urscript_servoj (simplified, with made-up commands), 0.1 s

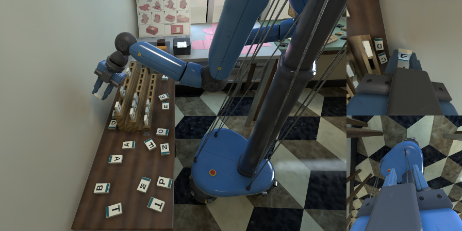R joints -6 -40 114 0 -70 35, 186 -205 804, 7 1 -100, -48 -87 -4, 44. L joints 10 4 111 -21 -81 89, 544 380 1022, 46 45 -77, 84 7 54, 31. Torso joints 787. Base. Camera 26 763 1489, 32 -60 -73, -91 -42 -5
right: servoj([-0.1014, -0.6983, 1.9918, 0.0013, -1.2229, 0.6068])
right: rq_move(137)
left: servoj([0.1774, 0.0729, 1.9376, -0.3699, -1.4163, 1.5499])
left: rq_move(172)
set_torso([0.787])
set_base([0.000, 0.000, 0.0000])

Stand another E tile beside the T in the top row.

right: servoj([-0.1001, -0.6987, 1.9920, 0.0020, -1.2224, 0.6053])
left: servoj([0.0202, 0.0690, 1.9450, -0.4650, -1.3908, 1.3903])
left: rq_move(212)
